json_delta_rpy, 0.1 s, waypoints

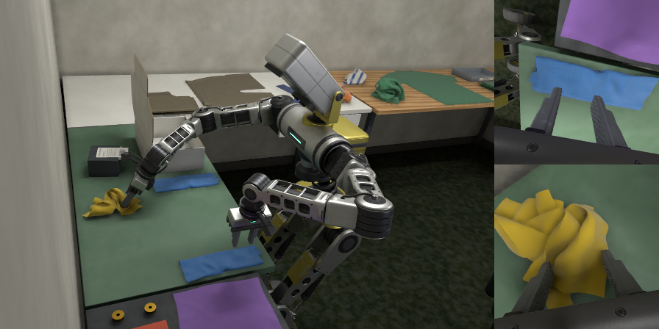R 628 -186 25, 46 -19 -87, -38 -93 0, 62. L 368 223 114, 0 -18 -98, 100 -1 0, 39. Base. Camera 790 1038 895, -38 -78 -50, -92 38 11

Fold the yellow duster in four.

{"right": {"position": {"x": 1.1, "y": 0.7, "z": -3.6}, "rotation": {"roll": 0.1, "pitch": 0.1, "yaw": -0.4}}, "left": {"position": {"x": -0.5, "y": -0.8, "z": 0.2}, "rotation": {"roll": 0.2, "pitch": 0.2, "yaw": 0.3}}}
